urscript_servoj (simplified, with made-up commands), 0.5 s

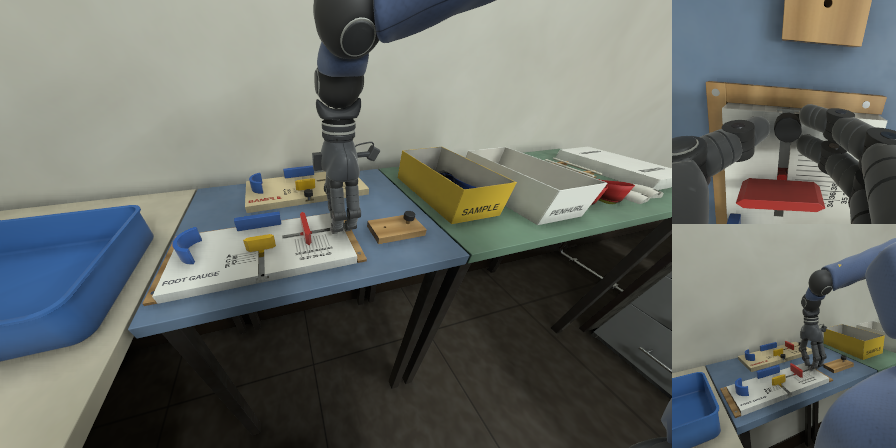R joints 146 26 -119 125 -60 39 -3, 559 -65 45, -1 0 -100, -99 -17 0, 25, tips 0 -24 177, 15 23 178, -15 23 178. Torso joints 304. Base. Camera 141 -13 335, 80 -9 -59, -11 -99 0
servoj([2.5424, 0.4579, -2.0796, 2.1873, -1.0426, 0.6831, -0.0529])
rq_move(213)
set_thumb([0.000, -0.024, 0.177])
set_index([0.015, 0.023, 0.178])
set_middle([-0.015, 0.023, 0.178])
set_torso([0.304])
set_base([0.000, 0.000, 0.0000])

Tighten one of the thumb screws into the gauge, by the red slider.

servoj([2.5870, 0.4332, -2.1332, 2.1928, -0.9756, 0.6919, -0.9825])
set_base([0.000, 0.000, 0.0001])
